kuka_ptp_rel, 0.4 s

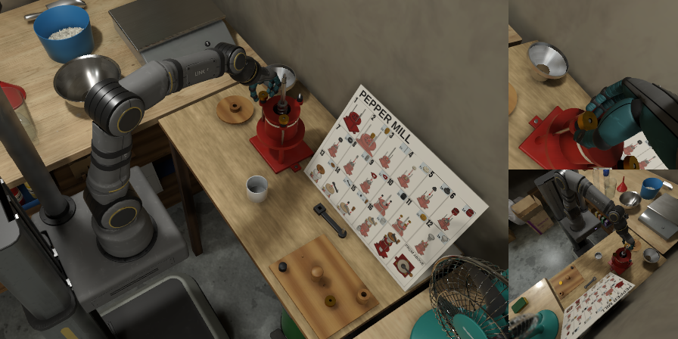R joints -2 8 13 104 -17 34 24, 525 105 197, 0 0 -100, 100 3 0, 30, tips 13 18 104, 18 60 105, 4 60 105. Torso joints 572. Base. Camera -2 -683 1183, 31 49 -81, 84 -54 0

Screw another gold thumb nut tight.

PTP_REL {A1 19.73, A2 2.54, A3 14.97, A4 -1.97, A5 26.09, A6 0.74, A7 -46.71}
GRIP(30.1)
SET_middle({middle_x 0.6, middle_y 1.1, middle_z 0.2})
